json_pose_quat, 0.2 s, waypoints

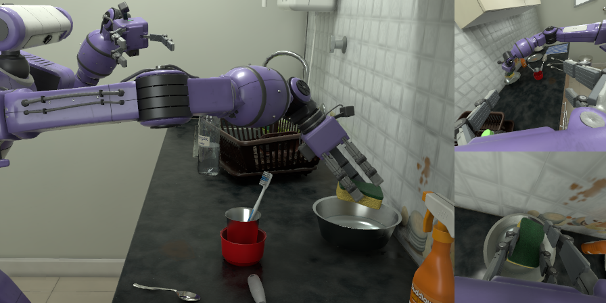R 901 -69 139, 66 -17 -73, -7 -98 17, 46. L 396 278 385, 48 -83 -27, -88 -46 -12, 128. Camera 548 -1109 505, 5 96 -28, 100 -4 3
{"right": {"position": [0.901, -0.069, 0.139], "rotation": [0.091, 0.931, -0.003, 0.353], "gripper": 0.046}, "left": {"position": [0.396, 0.278, 0.385], "rotation": [0.269, 0.665, -0.442, 0.539], "gripper": 0.128}}

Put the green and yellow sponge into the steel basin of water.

{"right": {"position": [0.909, -0.072, 0.136], "rotation": [0.089, 0.930, 0.002, 0.356], "gripper": 0.045}, "left": {"rotation": [0.270, 0.665, -0.442, 0.539]}}
